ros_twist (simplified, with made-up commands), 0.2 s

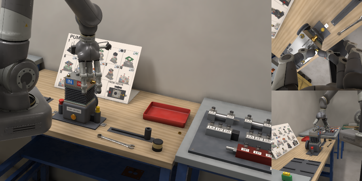R 392 209 1003, 6 16 -99, -11 -98 -17, 5, tips 0 -16 159, 30 95 176, 0 12 160, -30 95 176. Base. Camera -183 -1186 1596, 47 79 -39, 88 -47 9

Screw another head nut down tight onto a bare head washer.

twist: {linear: {x: -0.001, y: 0.003, z: 0.004}, angular: {x: 0.13, y: 0.28, z: -1.81}}
gripper: {position: 0.000}
thumb: {thumb_x: 0.000, thumb_y: 0.000, thumb_z: 0.000}
index: {index_x: 0.000, index_y: 0.000, index_z: 0.000}
middle: {middle_x: 0.000, middle_y: 0.000, middle_z: 0.000}
ring: {ring_x: 0.000, ring_y: 0.000, ring_z: 0.000}
cmd_vel: {linear: {x: 0.000, y: 0.000}, angular: {z: 0.00}}
